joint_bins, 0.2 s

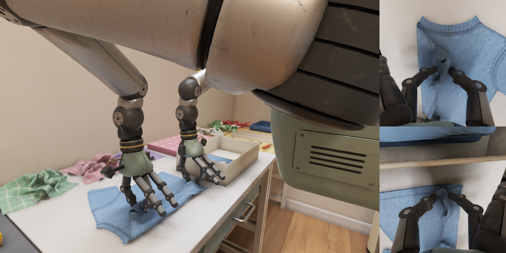R joints 110 26 -125 114 -61 15 -7, 425 -135 26, -17 -1 -99, -99 -1 17, 20, tips 0 -20 145, 23 103 129, 0 18 146, -23 103 129. L joints 107 21 -121 107 -64 18 -7, 446 99 32, -17 0 -99, 99 0 -17, 21, tips 0 20 145, 23 -103 129, 0 -19 146, -23 -103 129. Torso joints 648. Base. Camera 66 456 352, 54 -82 -19, -83 -55 5

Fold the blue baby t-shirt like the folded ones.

132 129 130 127 126 132 127 41 128 128 128 128 128 128 128 128 128 128 128 128 131 128 130 127 125 132 127 42 128 128 128 128 128 128 128 128 128 128 128 128 128 128 128 128
